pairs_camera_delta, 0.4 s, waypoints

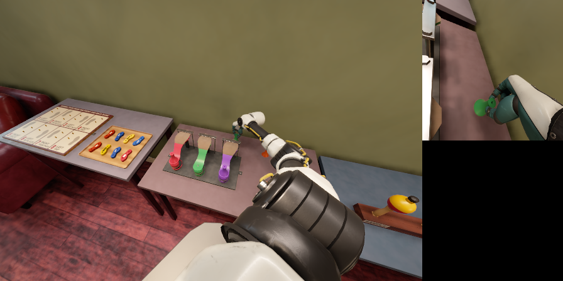R 165 -35 944, 0 69 72, -51 -62 59, 5, tips 15 32 124, 16 60 125, 6 44 63, -10 41 57, -22 42 51. Base. Head -44 46. Camera 758, 0 -69 -73

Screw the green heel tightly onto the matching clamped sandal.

position x=-47 y=-54 z=-98 rotation rx=+0.1 ry=-12.3 rz=-13.1 grip=-5 thumb thumb_x=+2 thumb_y=+19 thumb_z=-6 index index_x=+3 index_y=-19 index_z=-7 middle middle_x=+0 middle_y=+0 middle_z=-1 ring ring_x=-1 ring_y=+2 ring_z=-1 little little_x=+0 little_y=+0 little_z=+0 | base forward=+0 left=+0 turn_left=+0.0 | head pan=+0.1 tilt=+0.0
